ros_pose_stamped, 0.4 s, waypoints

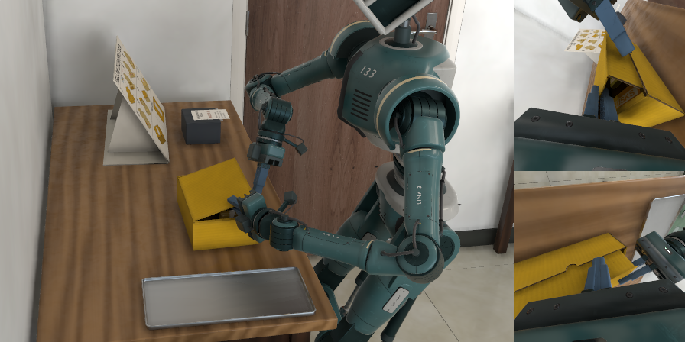R 365 38 103, 28 42 -86, -23 90 37, 0. L 429 95 107, 41 -90 -13, -30 -1 -95, 6. Base. Camera 639 1604 976, -15 -88 -46, -99 15 4
right_pose: {position: {x: 0.3646, y: 0.0375, z: 0.1033}, orientation: {x: -0.087, y: 0.961, z: 0.205, w: 0.163}}
right_gripper: {position: 0.0000}
left_pose: {position: {x: 0.4287, y: 0.0948, z: 0.1065}, orientation: {x: -0.262, y: 0.703, z: -0.659, w: 0.049}}
left_gripper: {position: 0.0058}
base: {forward: 0.0000, left: 0.0000, turn_left: 0.000}

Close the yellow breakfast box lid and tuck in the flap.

right_pose: {position: {x: 0.4044, y: 0.0044, z: 0.1576}, orientation: {x: -0.069, y: 0.982, z: 0.153, w: 0.092}}
left_pose: {position: {x: 0.4269, y: 0.0947, z: 0.1028}, orientation: {x: -0.264, y: 0.706, z: -0.656, w: 0.042}}
left_gripper: {position: 0.0000}
base: {forward: -0.0002, left: -0.0002, turn_left: 0.000}
